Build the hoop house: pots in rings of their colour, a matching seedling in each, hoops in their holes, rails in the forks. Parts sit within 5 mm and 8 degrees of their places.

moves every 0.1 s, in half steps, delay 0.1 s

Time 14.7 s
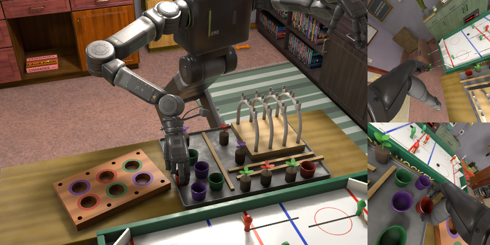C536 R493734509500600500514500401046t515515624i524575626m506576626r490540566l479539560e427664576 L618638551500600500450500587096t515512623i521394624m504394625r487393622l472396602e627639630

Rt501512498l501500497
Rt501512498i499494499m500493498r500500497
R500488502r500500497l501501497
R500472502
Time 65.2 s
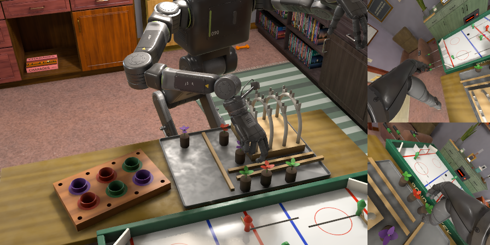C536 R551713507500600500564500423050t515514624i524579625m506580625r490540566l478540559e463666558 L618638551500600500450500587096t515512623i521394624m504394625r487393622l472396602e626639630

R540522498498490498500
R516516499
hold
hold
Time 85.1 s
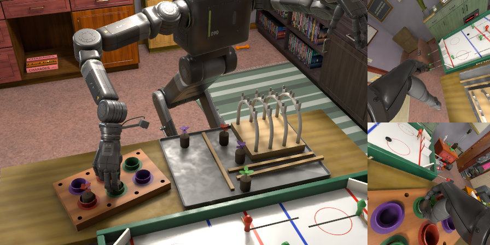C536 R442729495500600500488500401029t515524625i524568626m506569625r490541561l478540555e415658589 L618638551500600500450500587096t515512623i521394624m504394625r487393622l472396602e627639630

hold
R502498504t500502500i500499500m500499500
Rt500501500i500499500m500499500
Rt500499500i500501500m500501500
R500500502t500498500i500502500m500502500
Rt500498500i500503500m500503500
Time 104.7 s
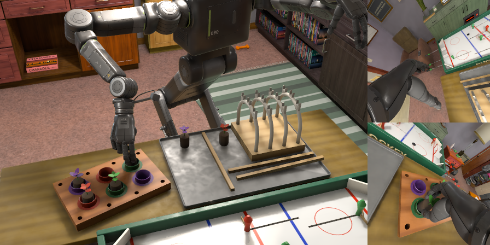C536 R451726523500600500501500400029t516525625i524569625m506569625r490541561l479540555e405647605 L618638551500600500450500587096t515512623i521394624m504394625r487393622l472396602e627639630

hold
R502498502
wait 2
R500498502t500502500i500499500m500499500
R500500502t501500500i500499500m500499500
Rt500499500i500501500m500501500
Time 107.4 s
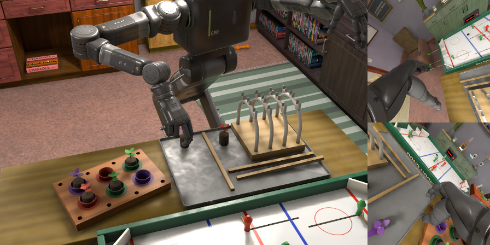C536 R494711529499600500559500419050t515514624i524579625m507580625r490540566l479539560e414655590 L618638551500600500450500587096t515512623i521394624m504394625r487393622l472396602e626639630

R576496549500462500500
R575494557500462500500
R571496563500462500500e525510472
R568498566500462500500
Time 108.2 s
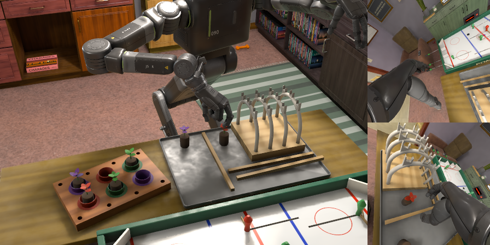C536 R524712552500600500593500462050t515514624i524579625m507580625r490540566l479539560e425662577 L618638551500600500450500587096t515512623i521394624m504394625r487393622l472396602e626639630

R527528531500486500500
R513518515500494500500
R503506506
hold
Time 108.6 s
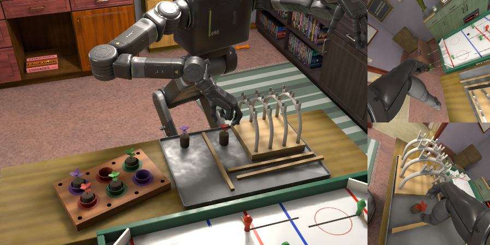C536 R531717559500600500597500475050t515514624i524579625m507580625r490540566l479539560e430666574 L618638551500600501450500587096t515512623i521394624m504394625r487393622l472396602e626639630

hold
hold
R500514502
R500534504
R500552504
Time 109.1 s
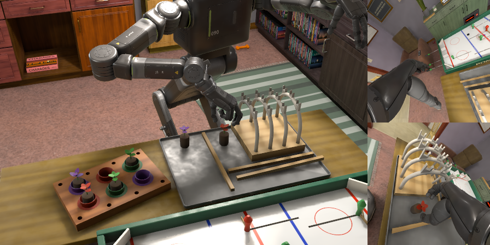C536 R531718559500600500597500475050t515514624i524579625m507580625r490540566l479539560e430667574 L618638551500600500450500587096t515512623i521394624m504394625r487393622l472396602e626639630

R500560502t500503500i500497500m500498500
R500554502t500509500i500492500m500492500
R500540504t500512500i500488500m500488500
R502520502t500511500i500489500m500488500
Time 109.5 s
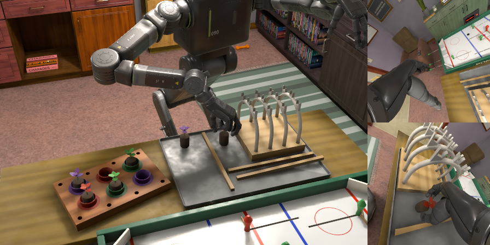C536 R531728559500600500597500475048t515515624i524578625m506579625r490540566l479539560e431671575 L618638551500600500450500587096t515512623i521394624m504394625r487393622l472396602e626639630

Rt500502500i500498500m500499500
Rt500503499i500499499m500501499r500501498l500501498
Rt501507498i499498499m500499499r500500497l500500498
Rt501506499i499496500m500497500l500500497
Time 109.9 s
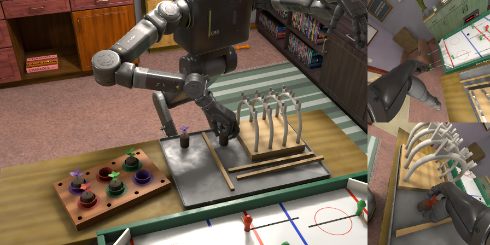C536 R531732559500600500597500475031t515523625i524569625m507570625r490540566l479539559e431672575 L618638551500600500450500587096t515512623i521394624m504394625r487393622l472396602e626639630

Rr500500497l500500498
Rl500501498
hold
Ri500497499r499501499l500501499
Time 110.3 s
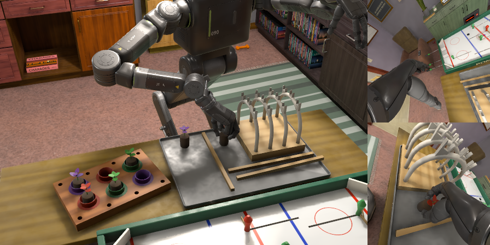C536 R531732559500600500597500475029t515525624i523568626m507569625r491540562l479539556e431672575 L618638551500600500450500587096t515512623i521394624m504394625r487393622l472396602e626639630

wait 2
R498480502
R494460497500502500500
R480436482500510500500
R463428467500520500500
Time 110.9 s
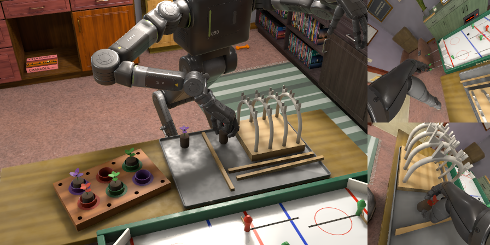C536 R530729558500600500597500474029t515525624i524568626m507569625r490541561l478540555e430670575 L618638551500600501450500587096t515512623i521394624m504394625r487393622l472396602e626639630

R446424451500528500500
R435430442500532500500
R430434433500534500500
R428440433500536500500
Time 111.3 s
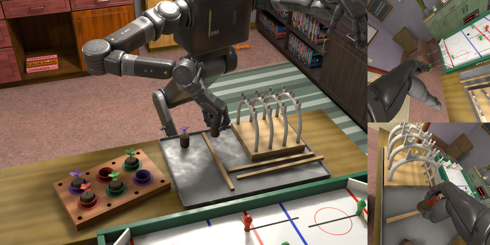C536 R520715549500600500591500457029t515525624i524568626m507569625r490541561l478540555e423662580 L618638551500600500450500587096t515512623i521394624m504394625r487393622l472396602e626639630

R426446435500538500500
R421452439500538500500
R417458440500538502500
R415466444500538502500
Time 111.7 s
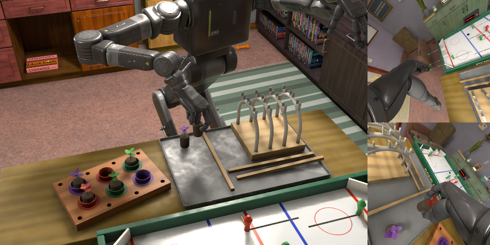C536 R505704535501600500576500436029t515525624i524568626m507569625r490541561l478540555e416656587 L618638551500600501450500587096t515512623i521394624m504394625r487393622l472396602e626639630

R412474450498538500500
R410482454498538500500t499504499m500498499
R409490460500538502500
R407498463500538502500
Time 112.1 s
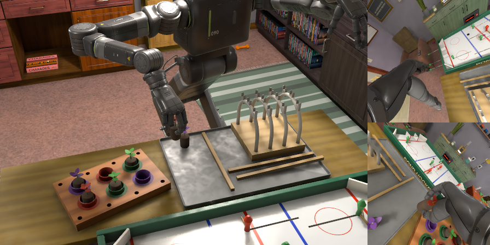C536 R486699524501600500556500417029t515525624i524568626m507569625r490541561l478540555e411652594 L618638551500600500450500587096t515512623i521394624m504394625r487393622l472396602e626639630

R405506467500538500500
R404514473500538500500e483492529
R402522477500538502500
R397530481498538502500
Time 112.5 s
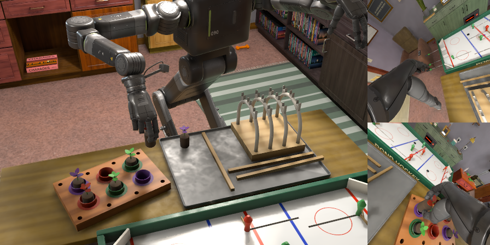C536 R467700517500600501532500405029t514524624i524568626m507569625r490541561l478540555e408649600 L618638551500600500450500587096t515512623i521394624m504394625r487393622l472396602e627639630

R397538485498538502500
R399542487500538500500t501505499
R405546489500536500500
R415550490500532500500
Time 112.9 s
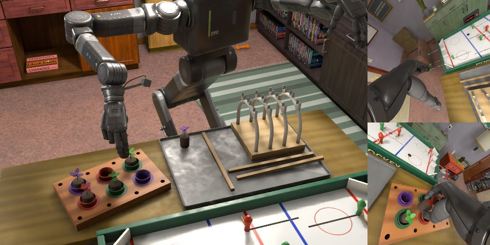C536 R445708513500600500505500400029t514524624i524568626m507569625r490541561l478540555e405647605 L618638551500600500450500587096t515512623i521394624m504394625r487393622l472396602e627639630

R442546495498522502500
R468538497500512502500
R488522499
R498506502
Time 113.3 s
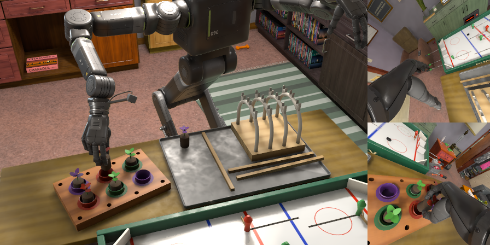C536 R432718511500600500488500401029t515525624i524568626m507569625r490541561l478540555e405647605 L618638551500600500450500587096t515512623i521394624m504394625r487393622l472396602e627639630

hold
hold
hold
R502506500
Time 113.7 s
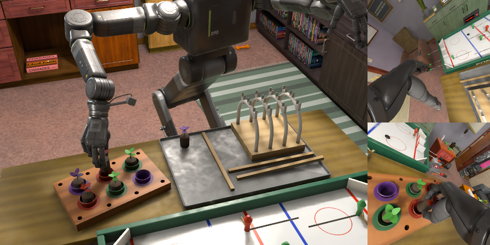C536 R431719511500600500488500401029t515525624i524568626m507569625r490541561l478540555e405647605 L618638551500600500450500587096t515512623i521394624m504394625r487393622l472396602e627639630

R502516500
R502526500
R502532502
R502534502
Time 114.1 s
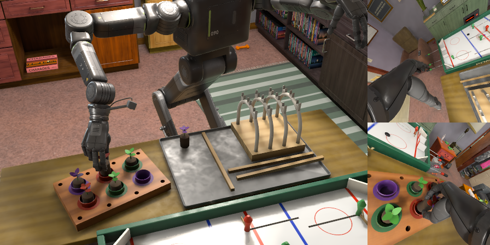C536 R432723510500600500488500401029t515525624i524568626m507569625r490541561l478540555e406647604 L618638551500600500450500587096t515512623i521394624m504394625r487393622l472396602e627639630

R500532504
R500518502
R500504502498500500500
R502496502
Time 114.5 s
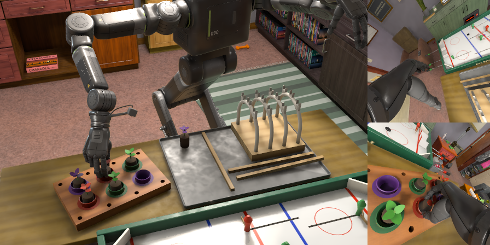C536 R431729511500600500488500401029t515525624i524568626m507569625r490541561l478540555e407649602 L618638551500600500450500587096t515512623i521394624m504394625r487393622l472396602e627639630

hold
hold
R500498502t501502500i500499500m500499500
R500500502t500501500i500499500m500499500
Rt500499500i500501500m500501500
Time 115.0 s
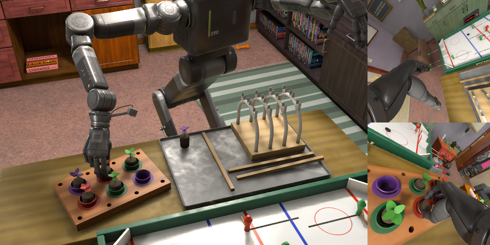C536 R431729511500600500488500401029t515524624i524568626m507569625r490541561l478540555e407649602 L618638551500600500450500587096t515512623i521394624m504394625r487393622l472396602e627639630

Rt500498500i500502500m500502500
Rt500498500i500503500m500503500
R502498502t500497500i500504500m500503500
Rt500495500i500508500m500505500r500500502l500500501
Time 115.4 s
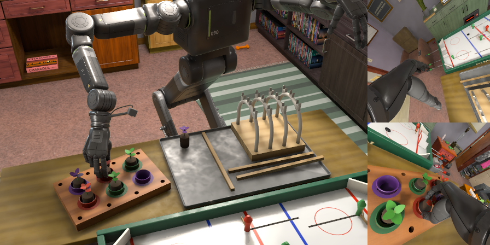C536 R431729511500600500488500401033t515522624i524570626m507571625r490541561l478540555e407649602 L618638551500600500450500587096t515512623i521394624m504394625r487393622l472396602e627639630

R502494502t500496500i500506500m500505500l500499503
R502478502i500503500m500505500
R502456502m500502500r500500502l501499503
R504428504500498500500r500500502
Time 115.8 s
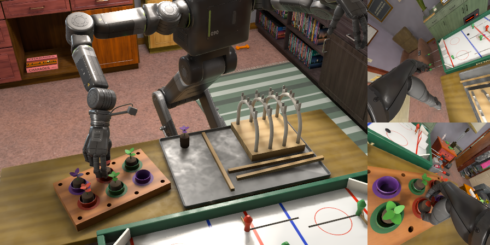C536 R432727511500600500488500401043t515518624i524576626m507576625r490541563l478539558e406648602 L618638551500600501450500587096t515512623i521394624m504394625r487393622l472396602e627639630

R511408509500494500500t500497500i500502500m500502500r500500502e490490525
R530412523500482500500t500496500i500503500m500503500e487490533
R547432536500470500500r500499501
R558462543500462500500
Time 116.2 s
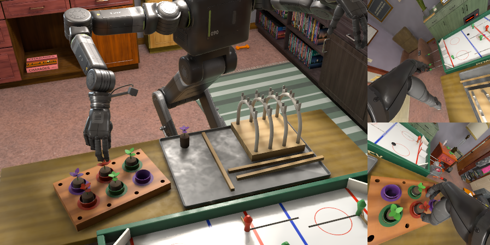C536 R436711513500600500496500400048t514515624i524578626m507579625r490541565l479539559e404646608 L618638551500600500450500587096t515512623i521394624m504394625r487393622l472396602e627639630

R560484546500460500500
R562496546500460500500
R562500546502462500500
R560500546502462500500
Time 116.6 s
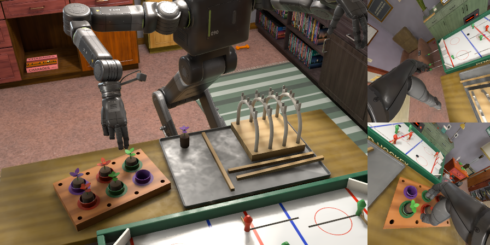C536 R448708522499600499524500403050t514514624i524579626m507580625r490540566l479539559e403644612 L618638551500600500450500587096t515512623i521394624m504394625r487393622l472396602e627639630

R560500544500460498500
R562500546500460498500
R562502546500462500500
R560502544500462500500e500510496
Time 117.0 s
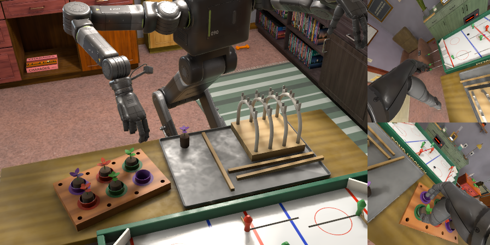C536 R460708531500600500550500413050t514514624i524579626m507580625r490540566l479539559e403643614 L618638551500600500450500587096t515512623i521394624m504394625r487393622l472396602e627639630

R562502544500460498500
R560500544500462498500
R560500546500462500500
R560502546500462500500
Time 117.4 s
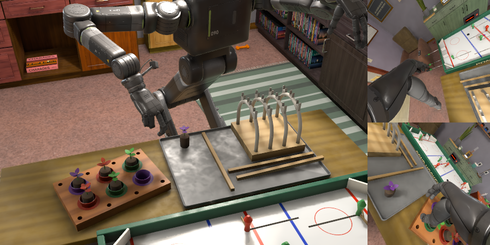C536 R472709540500600499572499430050t514514624i524579626m507580625r490540566l479539559e403644612 L618638551500600500450500587096t515512623i521394624m504394625r487393622l472396602e626639630

R562502546502460500500
R562502544502462500500
R560504544500462500500
R558512543500462500500
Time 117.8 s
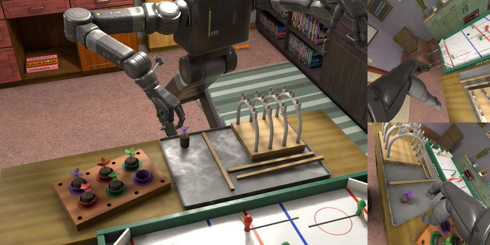C536 R485710549500600500588500453050t514514624i524579626m507580625r490540566l479539559e404646608 L618638551500600500450500587096t515512623i521394624m504394625r487393622l472396602e626639630

R555520541500464500500
R541528532500474500500
R526530520500484500500
R511518509
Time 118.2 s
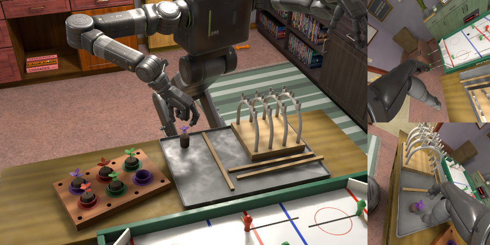C536 R495715556500600500596500473050t514514624i524579626m507580625r490540566l479539559e407649601 L618638551500600500450500587096t515512623i521394624m504394625r487393622l472396602e626639630

R504506504
hold
hold
R500516504
R500534504
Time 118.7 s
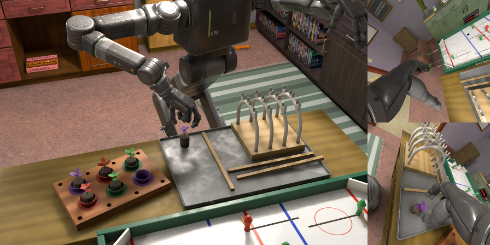C536 R495717556500600500597500475050t514514624i524579626m507580625r490540566l479539559e408650600 L618638551500600500450500587096t515512623i521394624m504394625r487393622l472396602e626639630

R500552504
R500560504t501504500i500497500m500497500
R500554502t501509500i500491500m500492500
R500540502t500513500i500487500m500488500
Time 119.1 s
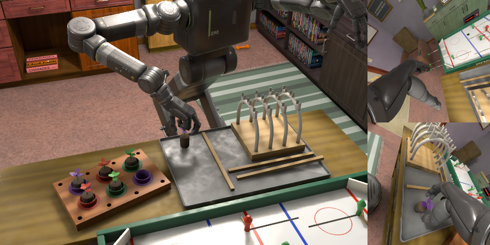C536 R495725557500600500597500475050t514514624i524579626m507580625r490540566l479539559e409652598 L618638551500600500450500587096t515512623i521394624m504394625r487393622l472396602e626639630

R502520502t500511500i500489500m500488500
Rt500503499i500498499m500498499
Rt500502499i499500499r500501498l500500498
Rt501503499r500500497
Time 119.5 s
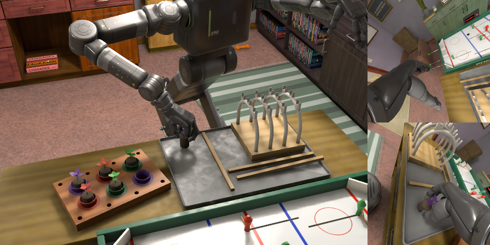C536 R495732557500600500597500475030t515524625i524568626m507569625r490540566l479539559e410653596 L618638551500600500450500587096t515512623i521394624m504394625r487393622l472396602e626639630

R500498502t500505500i499497500m500497500l500500497
Ri500496500r500500497
Rl501501498
Rt500504499r500501498
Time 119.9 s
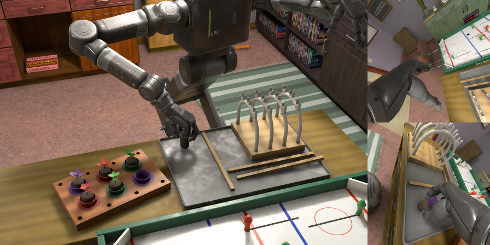C536 R495732557500600500597500475029t515525624i524569626m507570625r490540563l478539556e410653596 L618638551500600500450500587096t515512623i521394624m504394625r487393622l472396602e626639630

hold
Rr500501499
hold
R502490502
R500474502
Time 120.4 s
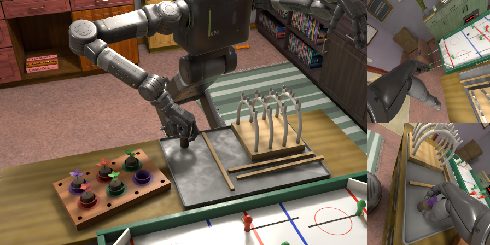C536 R495732557500600500597500475029t515524624i524568626m507569625r490541561l479540555e410653596 L618638551500600500450500587096t515512623i521394624m504394625r487393622l472396602e626639630

R495456491500508500500
R484448478500518500500
R477452466500528500500
R472464459500534500500
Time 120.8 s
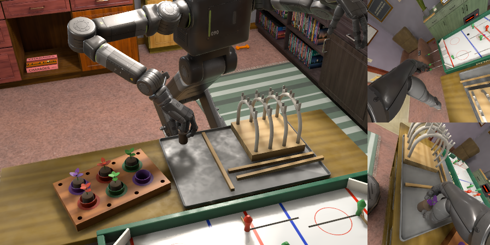C536 R493725555500600500595500469029t515524624i524568626m507569625r490541561l479540555e408651599 L618638551500600500450500587096t515512623i521394624m504394625r487393622l472396602e626639630

R470476455500536500500
R468484453500536500500
R468488453498536500500
R468488455498536500500
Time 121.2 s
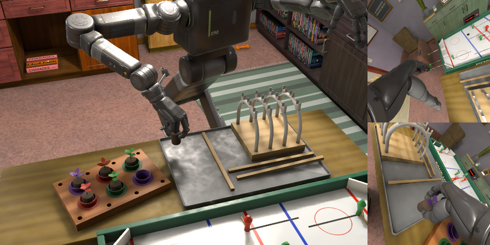C536 R487720545500600500585500447029t515524624i524568626m507569625r490541561l479540555e407649601 L618638551500600500450500587096t515512623i521394624m504394625r487393622l472396602e626639630

R468488455500536500500e498508502
R468488453500536500500
R470488453498536500500
R470490455500536502500
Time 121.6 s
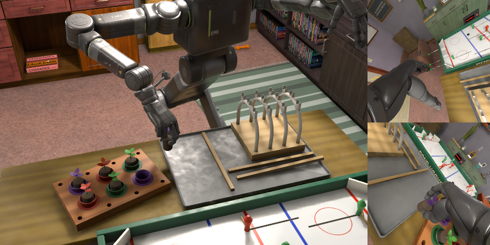C536 R480718535501600500568500427029t515524624i524568626m507569625r490541561l479540555e406649602 L618638551500600500450500587096t515512623i521394624m504394625r487393622l472396602e626639630

R470488455500536502500
R468486455498538500500
R468488455498538500500
R468488455500536500500
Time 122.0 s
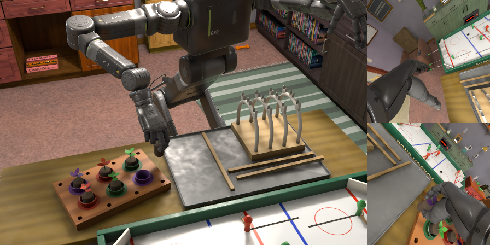C536 R474716525500600500546500411029t515524624i524568626m507569625r490541561l479540555e407650600 L618638551500600500450500587096t515512623i521394624m504394625r487393622l472396602e627639630

R470488455500536500500
R470490455500536500500
R470496455500534502500
R470502457498534502500
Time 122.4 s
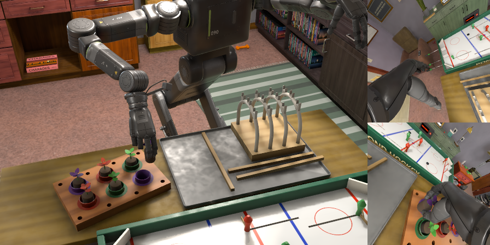C536 R467715516501600500522500402029t515524624i524568626m507569625r490541561l479540555e409652597 L618638551500600500450500587096t515512623i521394624m504394625r487393622l472396602e627639630

R477512466498528500500
R484522478500520500500
R493520491500510502500
R498510498
